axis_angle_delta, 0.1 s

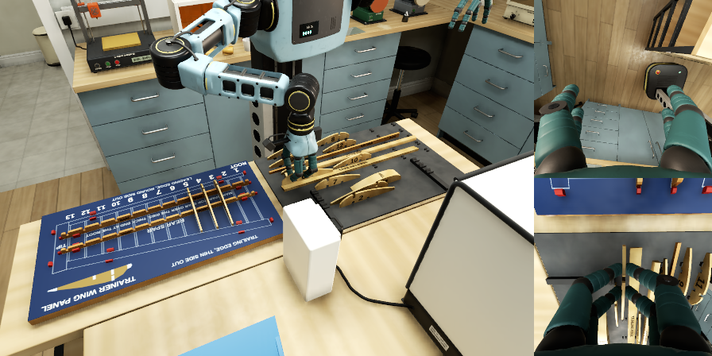R 427 -304 929, 0 0 -100, -98 20 0, 0, tips 19 -6 130, 19 9 130, -19 8 131, -19 -7 131. L 303 506 1111, 0 0 -100, 0 -100 0, 112, tips 19 66 131, 19 -66 131, -19 -66 131, -19 66 131. Base. Camera 931 -715 1482, -64 40 -66, 55 83 -3

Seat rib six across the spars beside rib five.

right position: -0.2 -0.6 2.0; rotation: -0.01 0.02 -1.00 3.0; thumb: 0.0 1.2 -0.6; index: 0.0 -2.0 -1.0; middle: 0.0 -1.8 -1.1; ring: 0.0 1.8 -1.0
left position: 0.0 0.0 0.0
base: 0.0 0.0 0.0
